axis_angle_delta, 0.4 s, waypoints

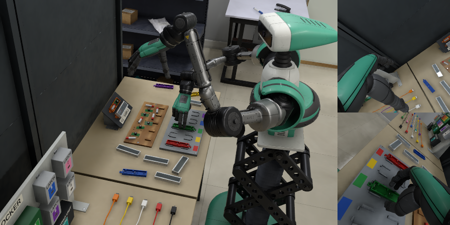R 408 1 880, -1 4 -100, 3 100 4, 35, tips 16 21 125, 24 71 125, 7 71 126, -10 40 66, -22 39 60. L 480 366 1331, 0 0 -100, -100 0 0, 96, tips 15 12 123, 21 -106 124, 4 -106 125, -13 -107 122, -28 -104 102. Base. Camera 194 1429 1946, 16 -80 -57, -97 -24 6

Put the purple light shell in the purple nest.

right position: 2.9 -5.6 1.2; rotation: 0.00 0.00 -1.00 27.5; gripper: 3.9; thumb: -0.1 -0.1 0.0; index: 0.0 0.3 0.0; middle: 0.0 0.3 0.0; ring: 0.0 0.0 0.0; little: 0.1 0.0 -0.1
left position: 0.0 0.0 0.0
base: 0.0 0.0 0.0
